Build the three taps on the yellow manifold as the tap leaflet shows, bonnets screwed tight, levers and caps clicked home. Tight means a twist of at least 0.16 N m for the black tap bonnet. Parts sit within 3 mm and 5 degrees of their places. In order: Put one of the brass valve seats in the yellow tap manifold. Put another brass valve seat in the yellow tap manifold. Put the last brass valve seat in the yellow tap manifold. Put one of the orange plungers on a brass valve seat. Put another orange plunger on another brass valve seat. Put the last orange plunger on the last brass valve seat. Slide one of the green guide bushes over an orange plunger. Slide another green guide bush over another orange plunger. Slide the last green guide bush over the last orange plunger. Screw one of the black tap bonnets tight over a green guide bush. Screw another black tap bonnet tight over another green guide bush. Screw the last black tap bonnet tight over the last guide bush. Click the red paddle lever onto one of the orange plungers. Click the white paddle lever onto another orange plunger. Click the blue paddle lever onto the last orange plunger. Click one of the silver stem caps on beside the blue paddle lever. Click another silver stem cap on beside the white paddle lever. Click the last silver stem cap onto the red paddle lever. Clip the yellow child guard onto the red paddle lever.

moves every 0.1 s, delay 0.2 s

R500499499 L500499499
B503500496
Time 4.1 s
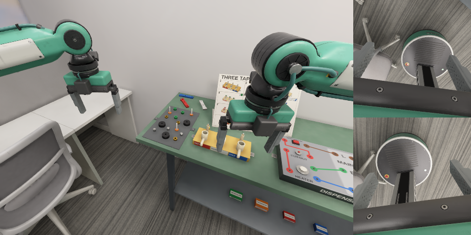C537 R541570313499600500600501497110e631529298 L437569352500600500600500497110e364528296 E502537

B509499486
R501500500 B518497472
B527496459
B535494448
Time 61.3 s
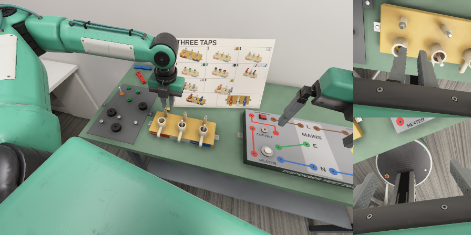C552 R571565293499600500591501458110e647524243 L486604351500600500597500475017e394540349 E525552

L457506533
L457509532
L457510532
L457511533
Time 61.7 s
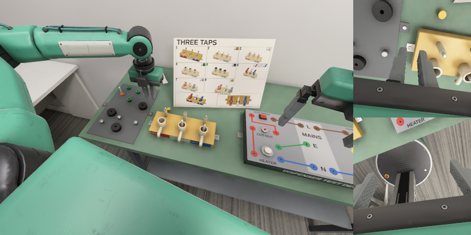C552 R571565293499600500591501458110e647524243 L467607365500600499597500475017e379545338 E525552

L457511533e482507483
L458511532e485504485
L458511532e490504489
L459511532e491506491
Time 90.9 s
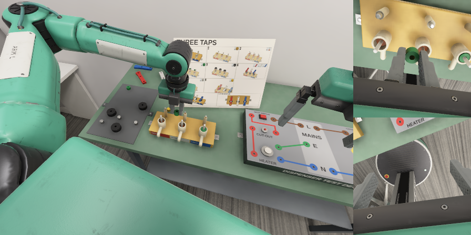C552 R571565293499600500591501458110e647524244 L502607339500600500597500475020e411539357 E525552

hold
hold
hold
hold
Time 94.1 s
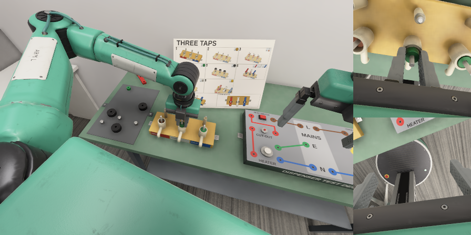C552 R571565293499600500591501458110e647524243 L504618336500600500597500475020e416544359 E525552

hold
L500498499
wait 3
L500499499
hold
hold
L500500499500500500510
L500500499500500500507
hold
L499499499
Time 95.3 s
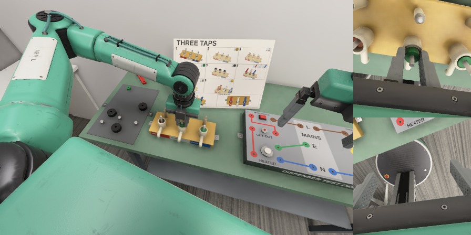C552 R571565293499600500591501458110e647524244 L505618337500600500597500475028e417545359 E525552

L499496499
L499491499
L500489499
L500493499
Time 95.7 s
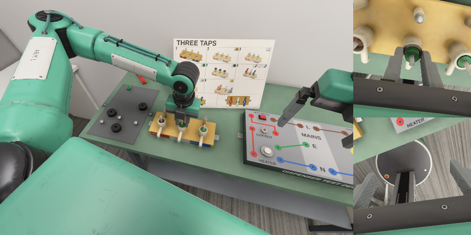C552 R571565293499600500591501458110e647524243 L504617336500600500597500475027e416544359 E525552

hold
L499499499
L499499499500500500485
L499500499
hold
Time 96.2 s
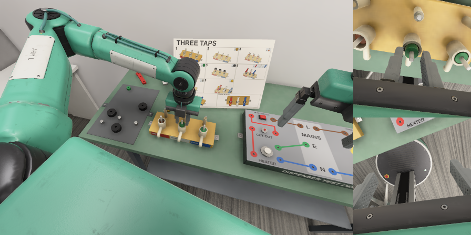C552 R571565293499600500591501458110e647524243 L504615336500600500597500475027e416543359 E525552

hold
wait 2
L500502499
L500506499
L500508499
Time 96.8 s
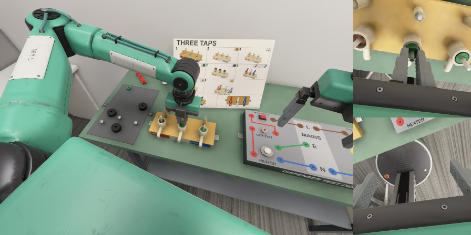C552 R571565293499600500591501458110e647524244 L504615336500600500597500475012e416543359 E525552

L499510499
L499512499
L499513499
L499513500
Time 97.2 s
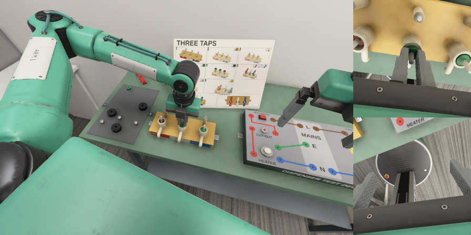C552 R571566293499600501591501458110e647524244 L505618337500600500597500475012e416545360 E525552

L499511500
hold
hold
L499504499
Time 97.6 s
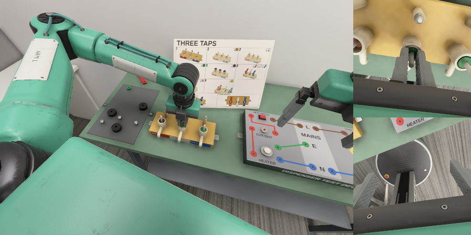C552 R571566294499600501591501458110e647525244 L505619337500600500597500475012e417546360 E525552

L499496499
L499486499e498490499
L499477499e497486498
L498473499e497486497
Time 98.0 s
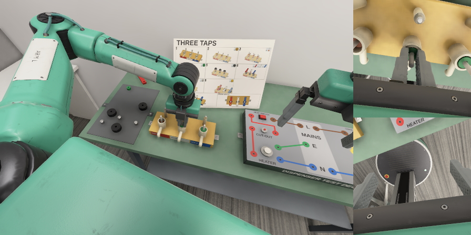C552 R571565294499600500591501458110e647524243 L504618336500600500597500475012e416544359 E525552

L497474501
L492478507
L484484515500500500519
L476490523
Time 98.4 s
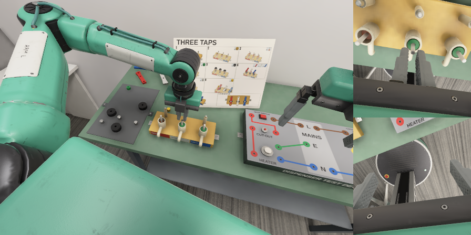C552 R571565293499600500591501458110e647524244 L504606337500600500597500475012e413538357 E525552

L469495530
L465499534e462505483
L463503536
L463507537
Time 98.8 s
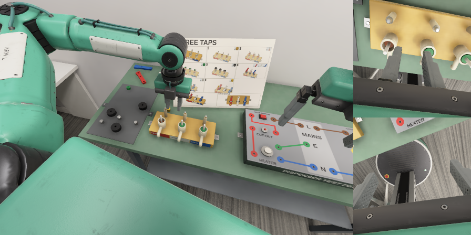C552 R571565293499600500591501458110e647524243 L492603348500600500597500475031e398540351 E525552

L463511537
L463513536
L463514536e477509485
L463516537e482506487
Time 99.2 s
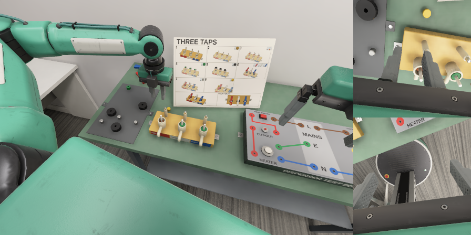C552 R571564293499600500591501458110e647524243 L476606365500600499597500475031e385545343 E525552

L463518537e487507490
L464518537e488509491
L464518536e490507492
L463518536501500499500e493506494
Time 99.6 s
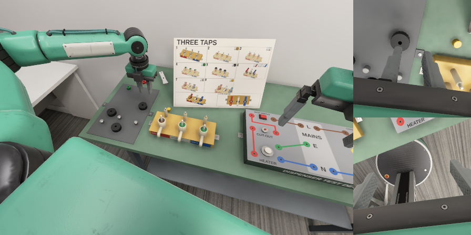C552 R571565293499600500591501458110e647524244 L460615381500600499597500475031e378549338 E525552

L464517536e498505498
L465515535
L468514532
L475511526
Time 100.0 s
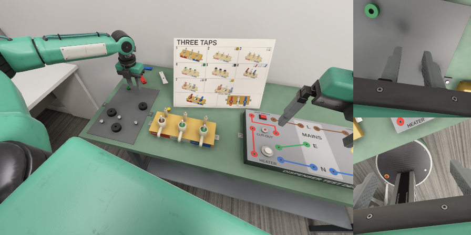C552 R571564293499600500591501458110e647524243 L444622397500600500597499475031e376550336 E525552

L482509519
L490505510
L496502503
L500500500
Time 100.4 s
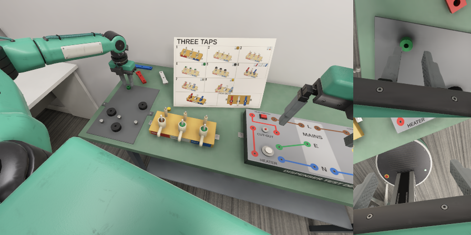C552 R571564293499600500591501458110e647524243 L434627407500600500597500475031e376552336 E525552

L500499499
hold
hold
hold
hold
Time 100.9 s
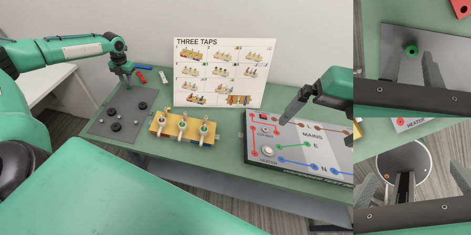C552 R571564293499600500591501458110e647524243 L433628408500600500597500475031e376552336 E525552

L501498498
L502498498
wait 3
L500502498
L499506498
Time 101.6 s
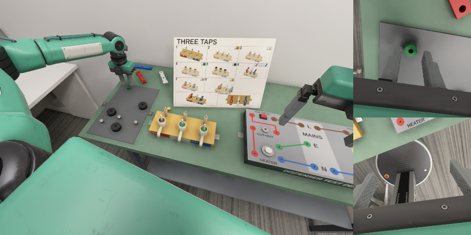C552 R571564293499600500591501458110e647524243 L433628408500600500597500475031e376552336 E525552

L499509498
L500509498
L500506499
L500503499
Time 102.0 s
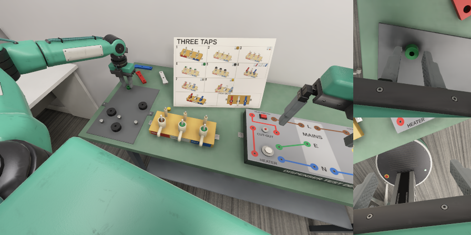C552 R571564293499600500591501458110e647524243 L433631407500600500597500475031e377553337 E525552

L501501499
hold
hold
L500499499500500500480
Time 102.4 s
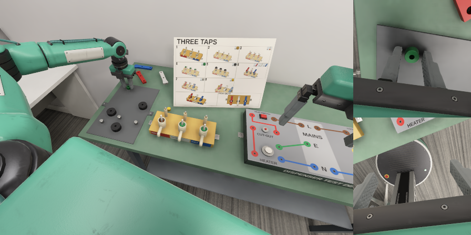C552 R571564293499600500591501458110e647524243 L433633407500600500597500475031e377553337 E525552

hold
hold
hold
hold
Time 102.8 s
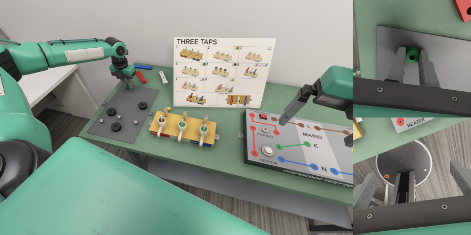C552 R571564293499600500591501458110e647524243 L433633407500600500597500475020e377553337 E525552

hold
L503494494
L507488489
L514483481e498494498
L520480473e497493497
L526478464e497494497
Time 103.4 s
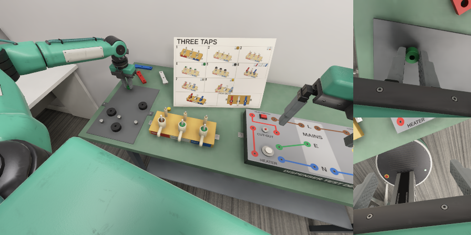C552 R571564293499600500591501458110e647524243 L436629403500600500597500475020e375552335 E525552

L530477459e499494498
L532477457
L532478457499500500500
L532479457
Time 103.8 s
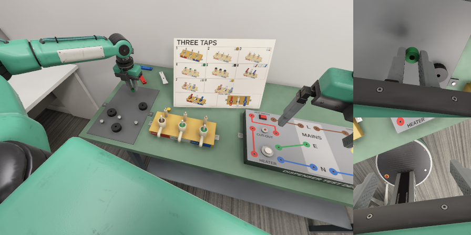C552 R571565293499600500591501458110e647524243 L448620387500600501597500475020e373550334 E525552

L532480456
L533481456
L532484457
L532486458e519490515
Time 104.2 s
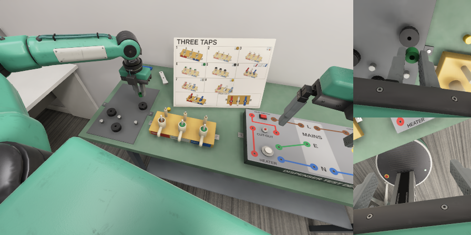C552 R571564293499600500591501458110e647524244 L462612369500600500597500475020e376548336 E525552

L532488458e523487517
L531491459e525490518
L528494461500500500500
L522498469
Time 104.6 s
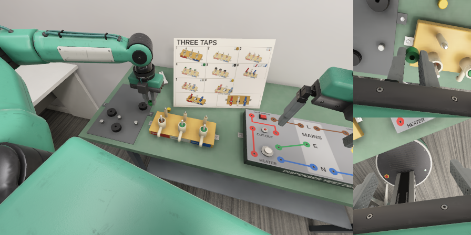C552 R571565293499600500591501458110e647524244 L476607352500600500597500475020e384544342 E525552

L516500477
L509501487
L504501494
hold
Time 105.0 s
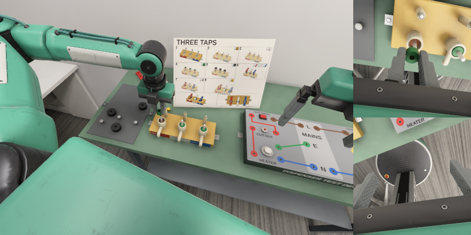C552 R571565293499600500591501458110e647524244 L483607342500600500597500475020e391543347 E525552

L500500499
hold
hold
L500499499
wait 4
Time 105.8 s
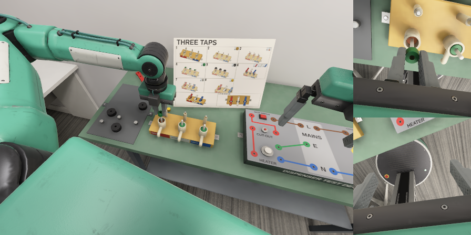C552 R571565293499600500591501458110e647524244 L484608342500600500597500475020e392543348 E525552

L500500499
L500502500
L500503500
L500504500
L500505499
L500505499
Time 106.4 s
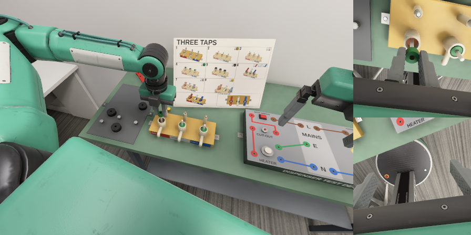C552 R571565293499600500591501458110e647524244 L484609342500600500597500475020e392543348 E525552

L500504499
L500504499
L500504499
L500504499
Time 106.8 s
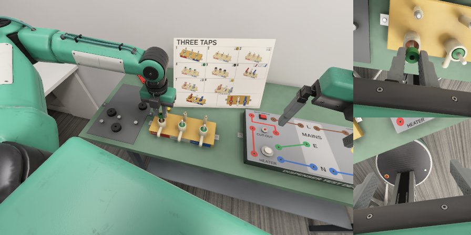C552 R571565293499600500591501458110e647524244 L484611342500600500597500475020e392544348 E525552

L500505499
L499505499
L499505499
L500504499
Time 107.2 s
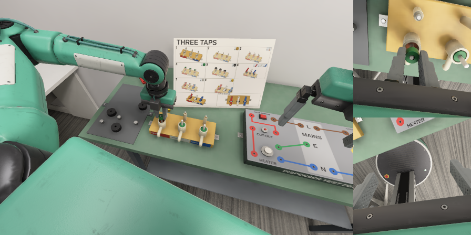C552 R571565293499600500591501458110e647524244 L484614342500600500597500475020e392545348 E525552

L500504499
L500504499
L500504499
L500505499
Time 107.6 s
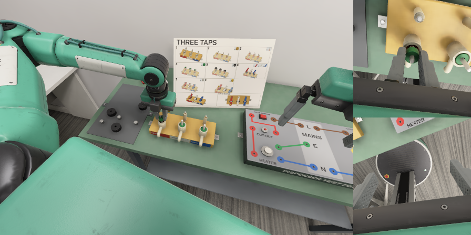C552 R571565293499600500591501458110e647524244 L484616342500600500597500475020e392546348 E525552

hold
L500501499
hold
hold
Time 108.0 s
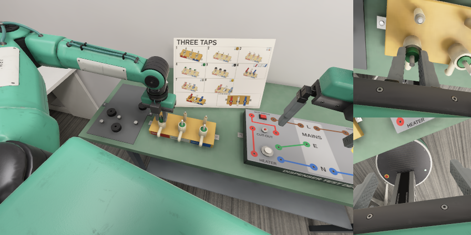C552 R571565293499600500591501458110e647524244 L484618342500600500597500475020e392547349 E525552

L500500499500500500510
L500500499500500500507
L500499499
hold
L500496499
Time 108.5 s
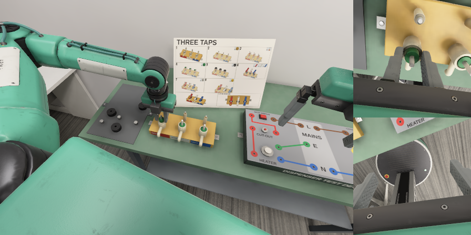C552 R571565293499600500591501458110e647524243 L484618342500600500597500475027e392547349 E525552

L500491499e502493500
L500489499
L500493498
L499497499
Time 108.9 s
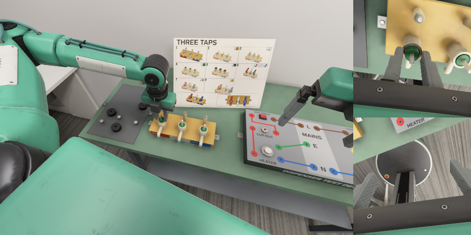C552 R571565293499600500591501458110e647524244 L484615342500600500597500475027e392545348 E525552

hold
hold
L500500499500500500486
hold
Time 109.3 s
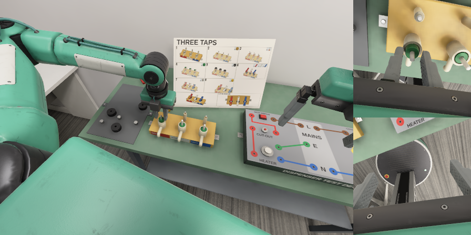C552 R571565293499600500591501458110e647524243 L484614342500600500597500475027e392545348 E525552

hold
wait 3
L500503498
L500506498
L500508499
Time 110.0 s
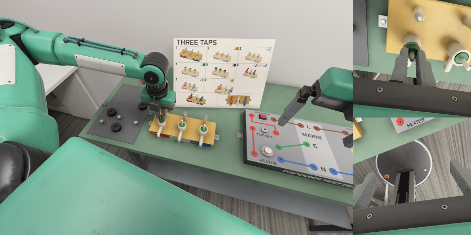C552 R571565293499600500591501458110e647524244 L484615342500600500597500475013e392545348 E525552

L500510500
L500513500
L500515499
L499515499
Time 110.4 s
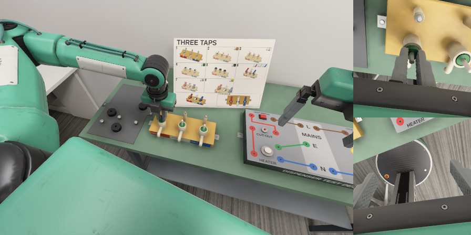C552 R571565294499600501591501458110e647524244 L484617342500600500597500475013e393546349 E525552

L499514500
hold
hold
hold
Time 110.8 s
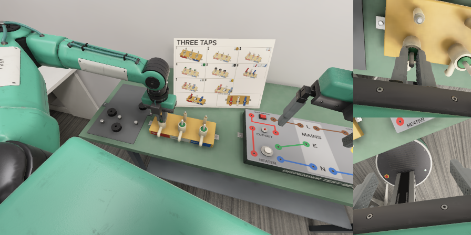C552 R571565294499600501591501458110e647524244 L484618343500600500597500475013e393547350 E525552

L499504500
L499496500
L499486500
L499477498
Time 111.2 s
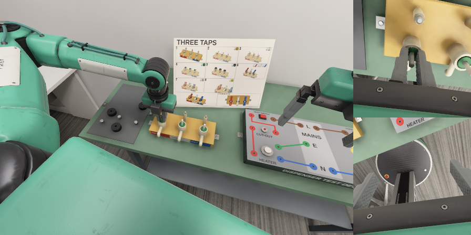C552 R571565294499600500591501458110e647524244 L484618342500600500597500475013e393547349 E525552

L499473498
L498475501500499500500
L494483507500496500500e495492495
L489492514500493501539
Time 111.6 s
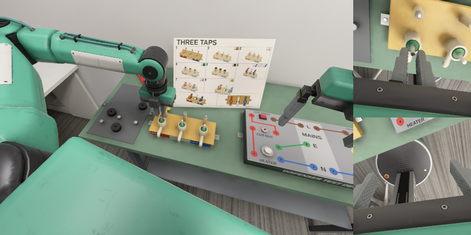C552 R571565293499600500591501458110e647524244 L483608342500600500597500475013e391544348 E525552

L482502521500489500500
L476509527500486500500
L473517531500485500500
L472523533500485500500
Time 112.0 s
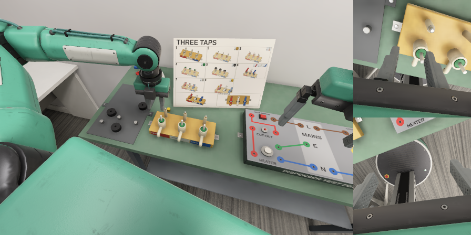C552 R571565293499600500591501458110e647524244 L476608351500600500600500490052e384545343 E525552

L472527534501485500500
L473528533501485500500e490508491
L476527529501486500500
L480523523501488500500
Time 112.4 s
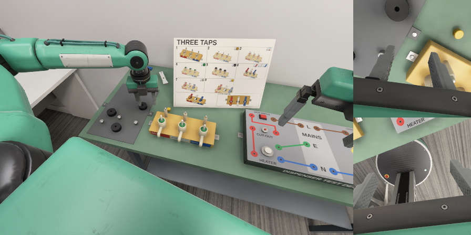C552 R571565293499600500591501458110e647524243 L464619366500600499599500513052e377549337 E525552

L486516515500492500500
L492509509500495500500
L497503504
hold
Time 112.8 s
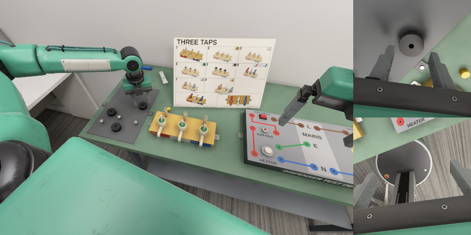C552 R571564293499600500591501458110e647524243 L458627374500600499597500526052e375551335 E525552

L500499499
L500499499
L500500499
L501503499
L501507499
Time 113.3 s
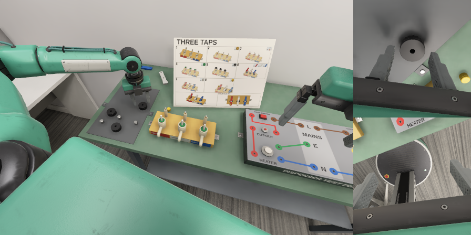C552 R571564293499600500591501458110e647524243 L457627374500600499597500526052e375552335 E525552

L501509499
L500510498
L500508498
L500505499
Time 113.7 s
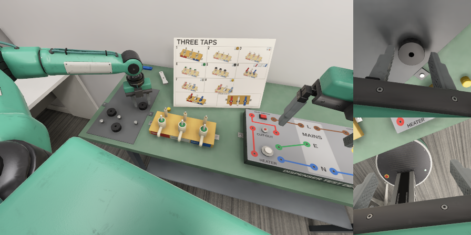C552 R571565293499600500591501458110e647524243 L457631374500600499597500526052e376553336 E525552

hold
L500500499
L500499499501499500483
hold
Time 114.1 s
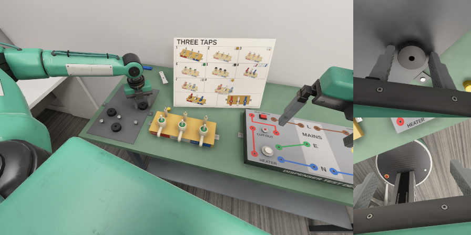C552 R571565293499600500591501458110e647524243 L457633374500600500597500526052e376553336 E525552

L500499498500500500500
hold
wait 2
L501493499500500500490
L503486497500499500500
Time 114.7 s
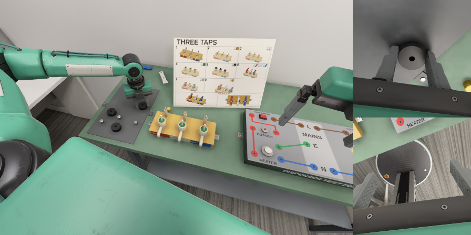C552 R571565293499600500591501458110e647524243 L457633374500600500596500527041e376553336 E525552

L509479493500498500500
L517474488500496501500e507490507
L526469482500494501500e513487512
L533467478500493500500e518487515
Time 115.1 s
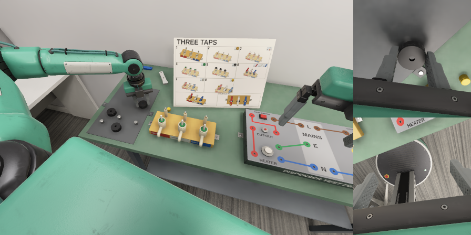C552 R571564293499600500591501458110e647524243 L460627372500600500596500529041e377551337 E525552

L537467475500492500500e524487518
L539468474500491500500e529486520
L540470473500491500500e533486521
L540474473500491500500e536486521
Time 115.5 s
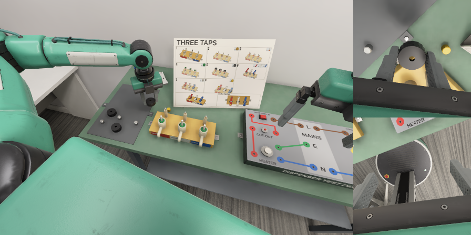C552 R571565293499600500591501458110e647524244 L474613363500600500592500540041e386545344 E525552

L540480473500491500500e538486520
L540484473500491500500e540486519
L540489473500491500500e542489518
L539493473500491500500e544490516
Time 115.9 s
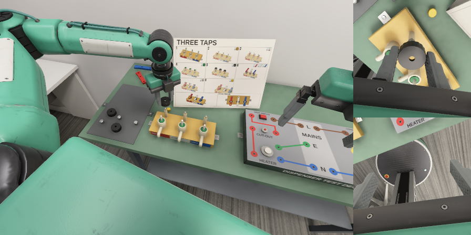C552 R571565293499600500591501458110e647524244 L492603352500600500586500552041e402539353 E525552

L540497473500491499500e546492514
L540500474500491499500e547493512
L537504475500492500500
L534507476500492500500
